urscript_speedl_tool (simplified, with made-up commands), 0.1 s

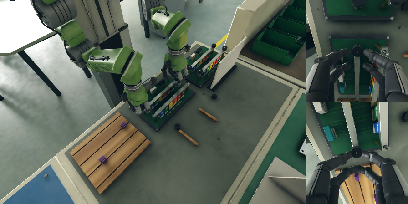R -96 562 354, -1 100 -1, 58 0 -82, 16, tips 18 -16 146, 18 16 146, -18 5 142, -18 -5 142. L 58 559 510, 0 100 0, 71 0 -71, 28, tips 18 22 147, 18 -22 146, -18 -22 147, -18 22 146. Base. Camera 1492, -6 82 57, 100 7 0

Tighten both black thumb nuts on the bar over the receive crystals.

right: speedl(in_tool([0.000, 0.000, 0.000, 0.00, 0.00, 0.00]), a=5)
right: rq_move(254)
right: set_thumb([0.000, 0.000, 0.000])
right: set_index([0.000, 0.000, 0.000])
right: set_middle([0.000, 0.000, 0.000])
right: set_ring([0.000, 0.000, 0.000])
left: speedl(in_tool([0.000, 0.000, 0.005, 0.00, 0.00, 0.00]), a=5)
left: rq_move(214)
left: set_thumb([0.000, -0.012, 0.000])
left: set_index([0.000, 0.000, 0.000])
left: set_middle([0.000, 0.010, 0.000])
left: set_ring([0.000, 0.000, 0.000])
set_base([0.000, 0.000, 0.00])
